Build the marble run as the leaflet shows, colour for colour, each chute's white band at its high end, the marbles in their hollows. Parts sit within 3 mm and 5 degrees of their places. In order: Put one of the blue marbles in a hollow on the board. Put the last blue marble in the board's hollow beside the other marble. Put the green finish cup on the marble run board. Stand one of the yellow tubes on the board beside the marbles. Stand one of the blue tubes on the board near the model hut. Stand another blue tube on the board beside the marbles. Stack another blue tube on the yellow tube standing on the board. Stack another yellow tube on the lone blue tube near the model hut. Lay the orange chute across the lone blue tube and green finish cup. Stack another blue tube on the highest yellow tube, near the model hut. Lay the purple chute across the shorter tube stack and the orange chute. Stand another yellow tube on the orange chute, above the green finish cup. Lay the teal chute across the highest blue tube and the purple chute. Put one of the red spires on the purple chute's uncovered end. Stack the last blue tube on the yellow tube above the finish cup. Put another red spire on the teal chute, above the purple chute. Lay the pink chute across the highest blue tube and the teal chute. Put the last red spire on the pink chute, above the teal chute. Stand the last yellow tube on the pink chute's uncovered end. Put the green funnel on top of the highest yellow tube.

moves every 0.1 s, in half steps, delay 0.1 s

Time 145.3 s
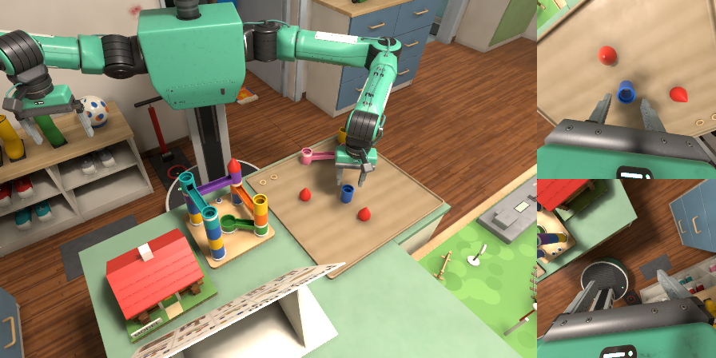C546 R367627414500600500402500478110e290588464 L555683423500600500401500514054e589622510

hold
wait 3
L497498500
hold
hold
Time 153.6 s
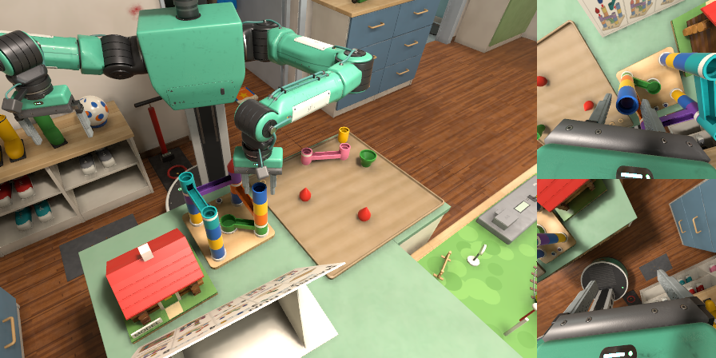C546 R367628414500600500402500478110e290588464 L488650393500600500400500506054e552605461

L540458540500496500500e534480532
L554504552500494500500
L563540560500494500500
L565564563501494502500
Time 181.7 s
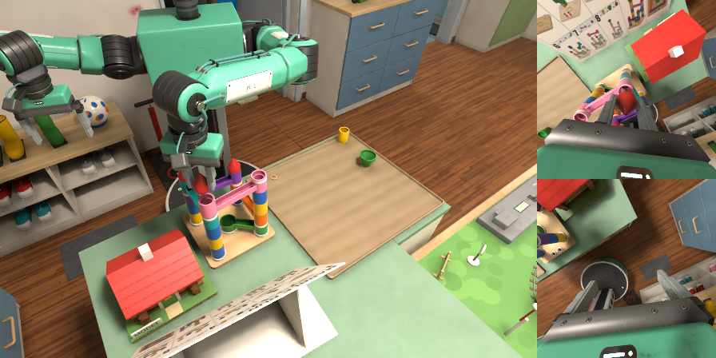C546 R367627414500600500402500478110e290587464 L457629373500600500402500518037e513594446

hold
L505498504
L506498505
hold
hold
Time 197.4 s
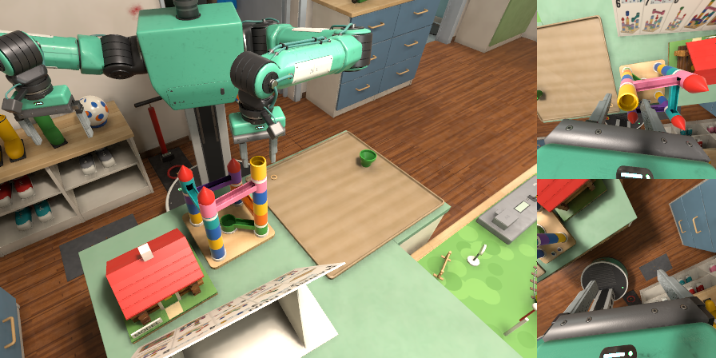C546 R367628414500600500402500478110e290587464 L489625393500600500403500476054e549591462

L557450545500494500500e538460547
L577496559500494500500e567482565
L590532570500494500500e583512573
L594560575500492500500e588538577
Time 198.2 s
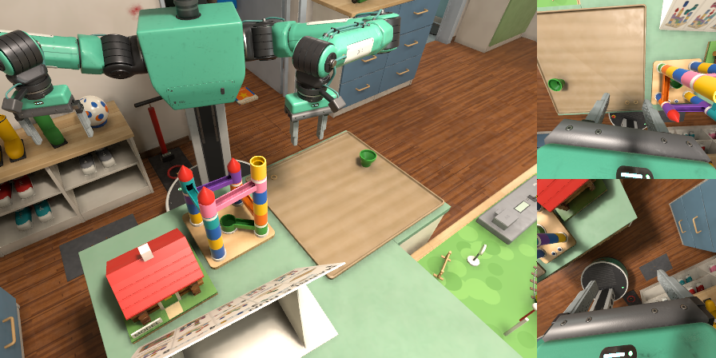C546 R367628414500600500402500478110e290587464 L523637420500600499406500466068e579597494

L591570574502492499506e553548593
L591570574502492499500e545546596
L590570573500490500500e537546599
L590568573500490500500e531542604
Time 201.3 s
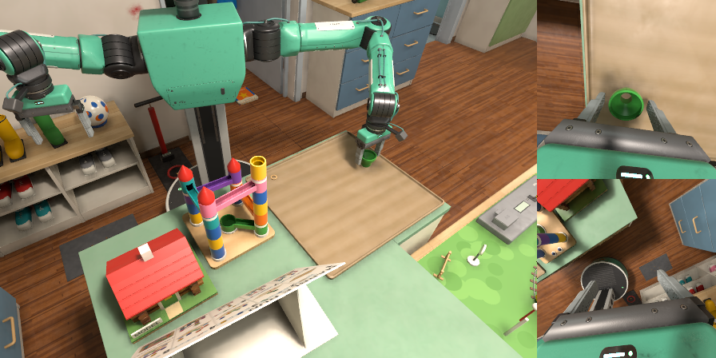C546 R367627414500600500402500478110e290587463 L580694464500600500413500451071e592622555

L498502501
hold
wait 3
L500482503
L498458501
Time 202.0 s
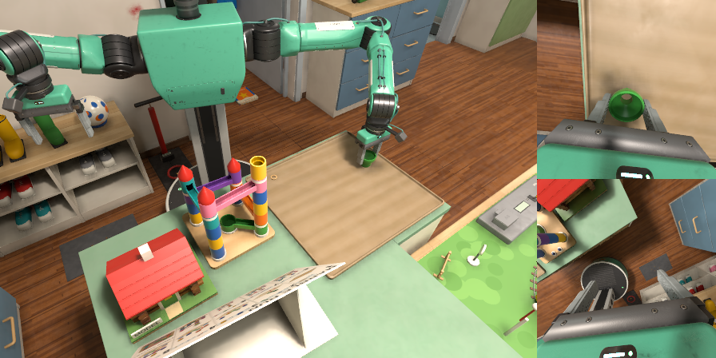C546 R367627414500600500402500478110e290587463 L580695464500600500413500451057e592622555

L492420496
L484390489500502500500
L469380478500504500500
L453384465500506500500
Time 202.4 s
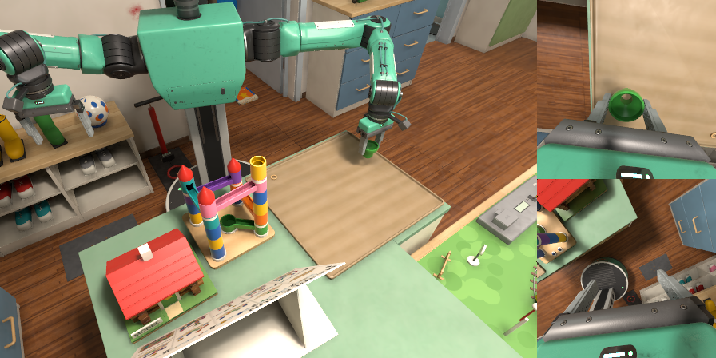C546 R367627414500600500402500478110e290587463 L578677462500600499412500452057e592620554

L435396451500506500500e505472426
L423410441501508502500e504464412
L412424433500508500500e499460398
L407434430500506500500e492458393
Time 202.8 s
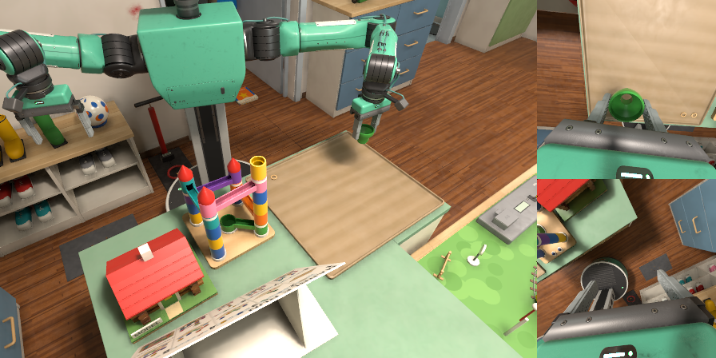C546 R367628414500600500402500478110e290588463 L564656451500600500410500456057e593614537

L404438429500506500500e484454389
L406438428500508500500
L407438430498508501500
L405438431498506501500
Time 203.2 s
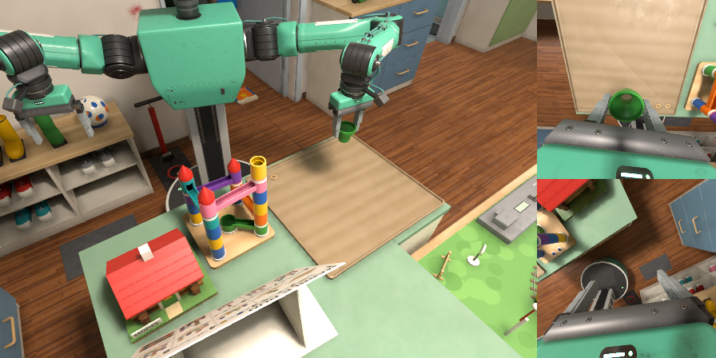C546 R367627414500600500402500478110e290587464 L544643436501600500408501461057e588604513

L405440431498506501500e452456393
L406438428500508500500e444448399
L407440430500508500500
L407440430498506501500
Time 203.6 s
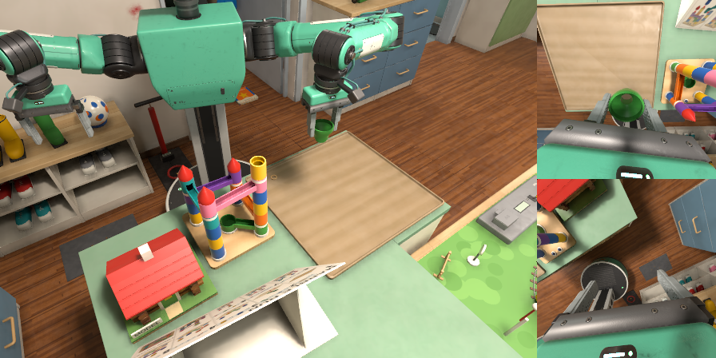C546 R367627414500600500402500478110e290587464 L524630421500600501406500466057e576594492

L407440430497506500500
L407438430497506500500
L408442431498506501500e410460420
L411448432498506501500e406462428
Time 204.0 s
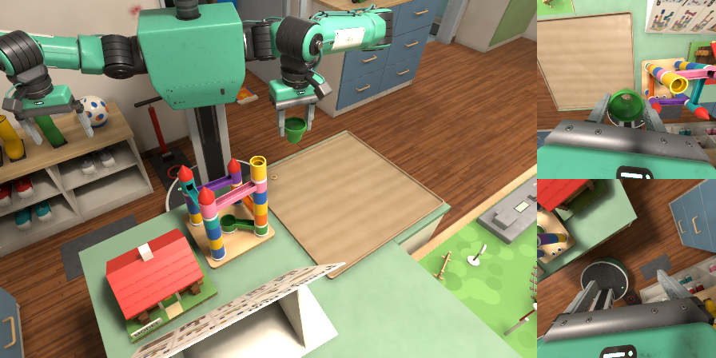C546 R367627414500600500402500478110e290587464 L504618405500600500405500470057e559585473

L423466441
L437486453
L463504471
L483514488
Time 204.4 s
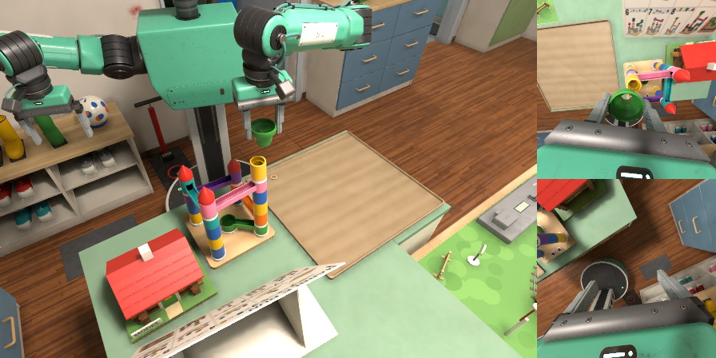C546 R367628414500600500402500478110e290587464 L488612393500600500404500472057e544582463

L499512498
hold
L502500503
hold
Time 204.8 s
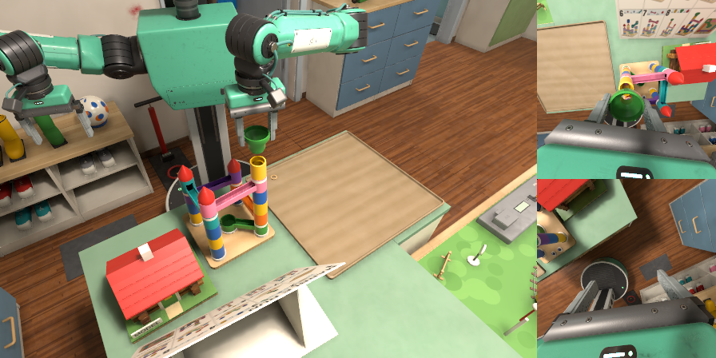C546 R367627414500600500402500478110e290587464 L487614392500600499404500472057e544583463

hold
hold
L504498505
L505498506
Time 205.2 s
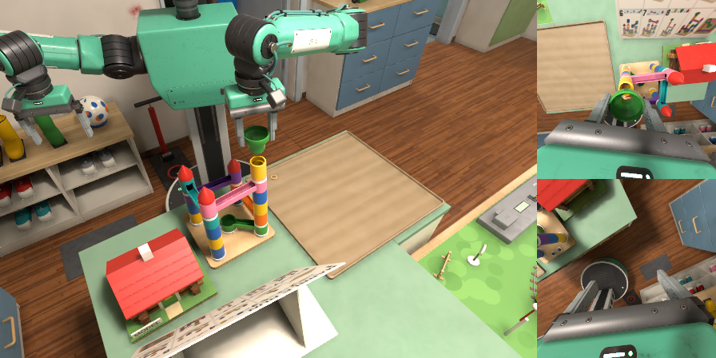C546 R367627414500600500402500478110e290587464 L487614392500600500404500472057e545583463

L504498505
hold
hold
L501510502
L503522500
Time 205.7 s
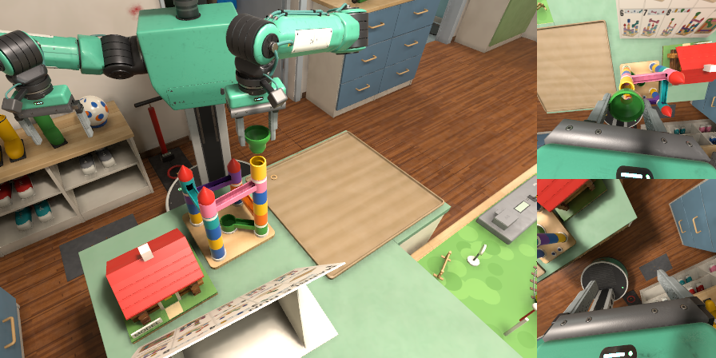C546 R367627414500600500402500478110e290587464 L487614392500600499404500472057e545584463

L503528500
L501528502
L501520504
L502508503
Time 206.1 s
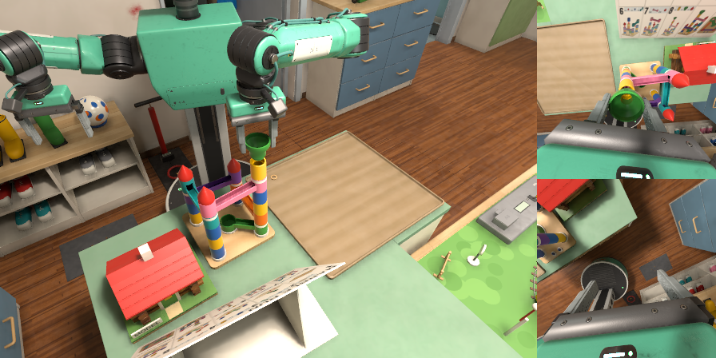C546 R367627414500600500402500478110e290587464 L487620392500600500404500472057e546586462

hold
hold
hold
L500502503
L501508504e496496498
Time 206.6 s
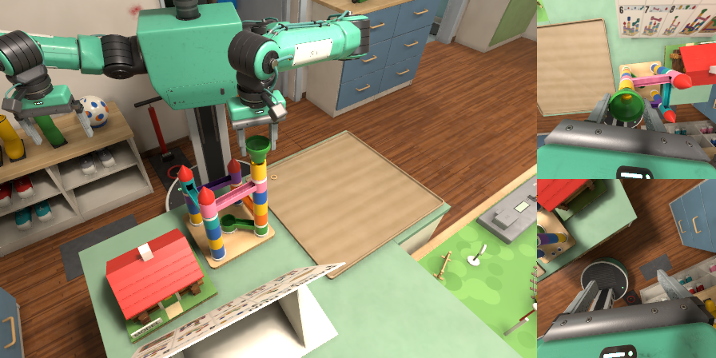C546 R367627414500600500402500478110e290587464 L487621392500600499404500472057e546587462

L502514503e499502498
L502514503
L501514502
L501510502
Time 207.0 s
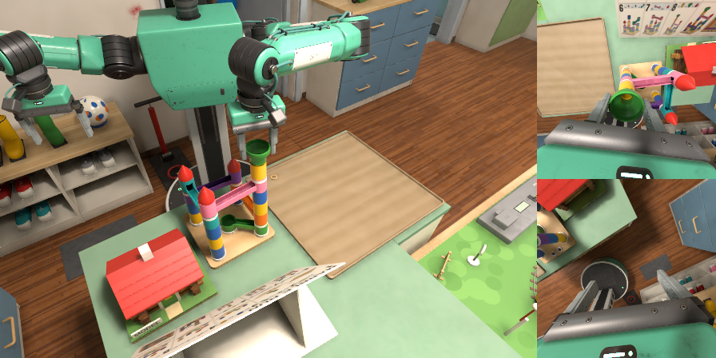C546 R367627414500600500402500478110e290588464 L487625392500600500404500472057e547588463

hold
L501502504
hold
hold
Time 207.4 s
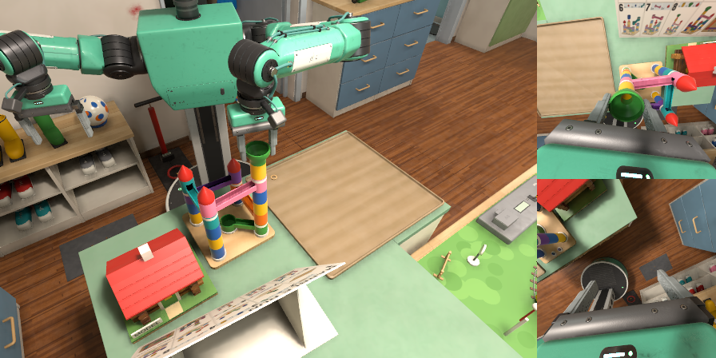C546 R367627414500600500402500478110e290588464 L487625392500600499404500472057e547588463

L502502503500500500517
hold
hold
hold
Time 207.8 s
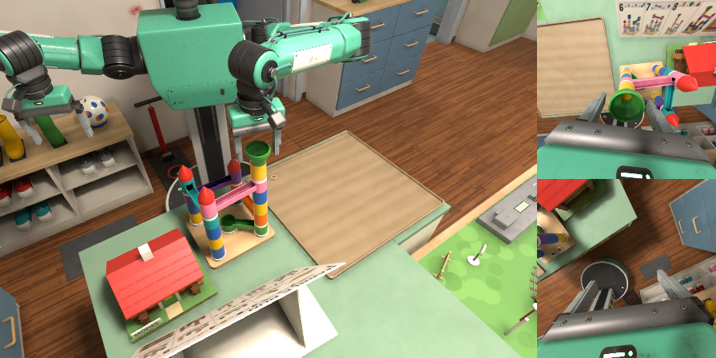C546 R367627414500600500402500478110e290588464 L487625392500600499404500472074e547588463

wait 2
L501482502
L502462506
L504448522500502500500
L507444542500506500500
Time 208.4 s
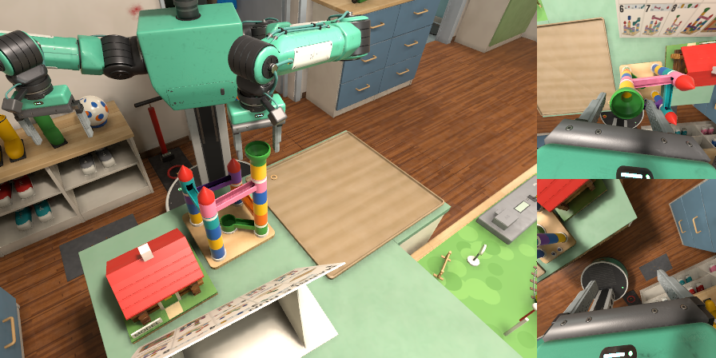C546 R367628414500600500402500478110e290588464 L487621393500600499404500472074e547585464

L512452569500510500500e530478533
L517462590500512500517e545472549
L519474601501512502500e552480556
L518482604501514502523e551490554
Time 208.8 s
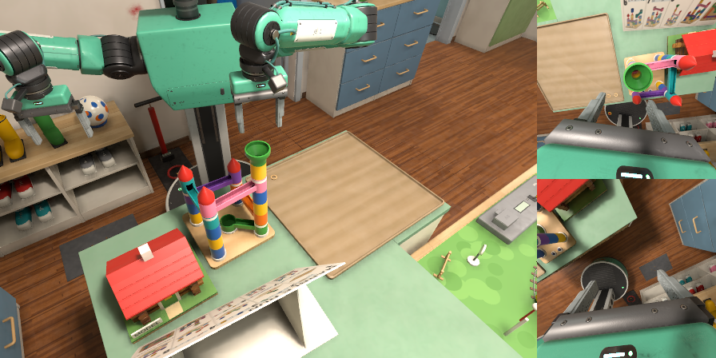C546 R367627414500600500402500478110e290587464 L490611408500600499402500479091e556580473

L518488604502514499500e550498553
L518488604502514499500e547498555
L517488605503514500500e543484567
L517492605501514502500e540484570
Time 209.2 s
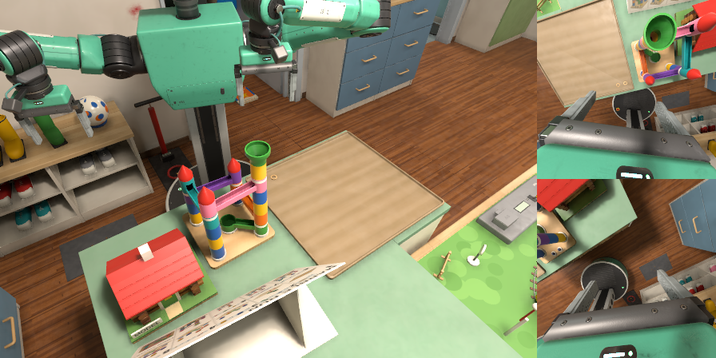C546 R367628414500600500402500478110e290588464 L494609429501600499401501489109e566578487

L517496595501510502500e536496558
L515504579503508500500e530508543
L510510553
L504512529
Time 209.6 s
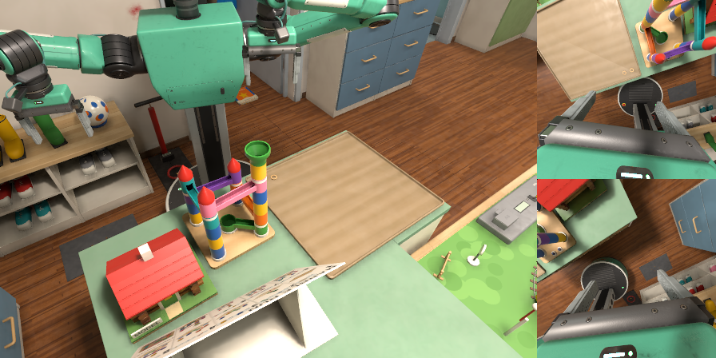C546 R367627414500600500402500478110e290588464 L497609447500600499400500497109e573578497

L501506514
hold
hold
hold
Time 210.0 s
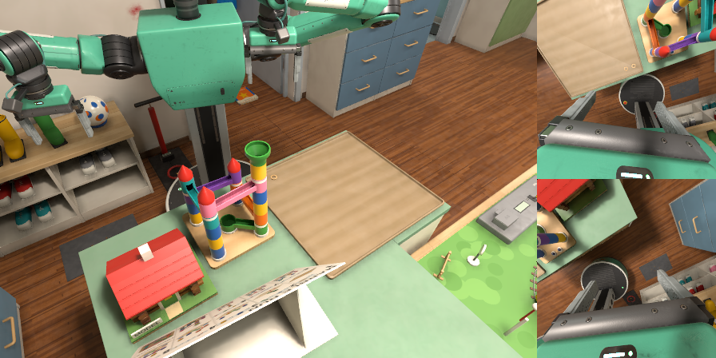C546 R367627414500600500402500478110e290588464 L497610450500600500400500497109e573579498

L501500502
hold
L500500500
L498500501
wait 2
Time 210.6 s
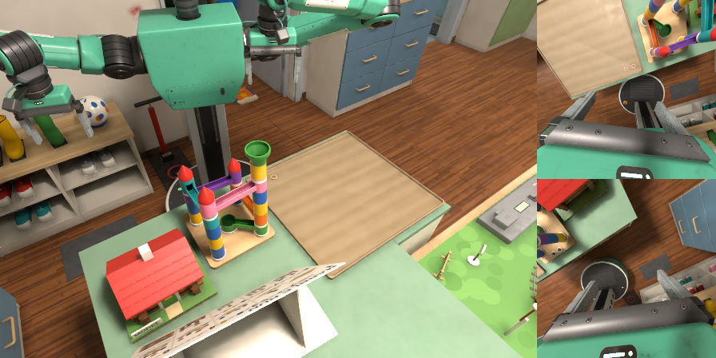C546 R367627414500600500402500478110e290588464 L497611449500600500400500497109e573579497

hold
hold
hold
hold
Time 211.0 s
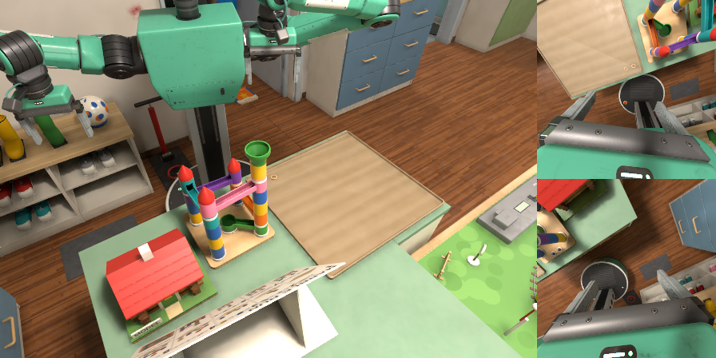C546 R367627414500600500402500478110e290588464 L497611449500600500400500497109e573579497

hold
hold
hold
hold
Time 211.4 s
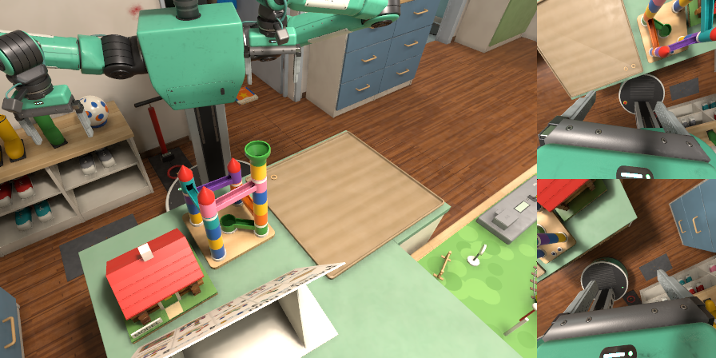C546 R367627414500600500402500478110e290588464 L497611449500600500400500497109e573579497

done
